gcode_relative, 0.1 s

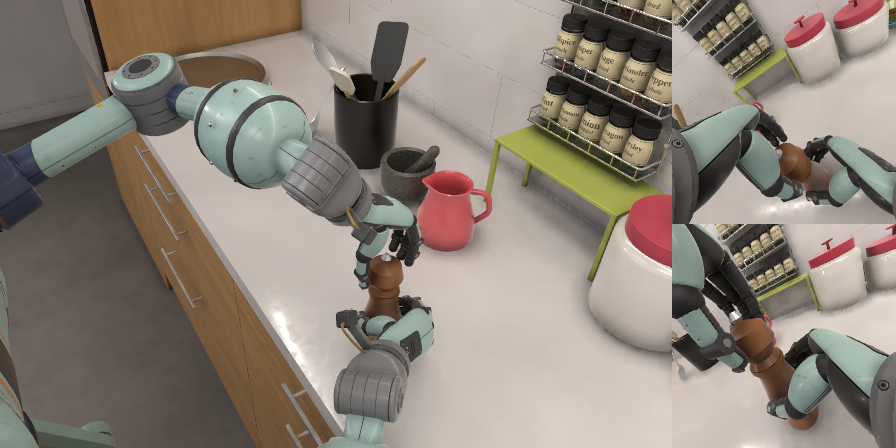R 583 -29 997, 14 85 -50, 99 -16 1, 46, tips 15 15 124, 21 75 125, 4 78 125, -12 74 122. L 583 -28 1085, 0 0 -100, -99 -14 0, 63, tips 15 -8 124, 21 -86 126, 4 -86 126, -12 -86 122. Camera 226 -494 1636, 40 67 -63, 86 -51 0

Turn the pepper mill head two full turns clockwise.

T1 G91 G1 X0.0 Y0.0 Z0.0 A0.0 B0.0 C0.0 S31.7
T2 G91 G1 X0.7 Y-0.1 Z-0.1 A0.1 B-0.3 C12.0 S62.8
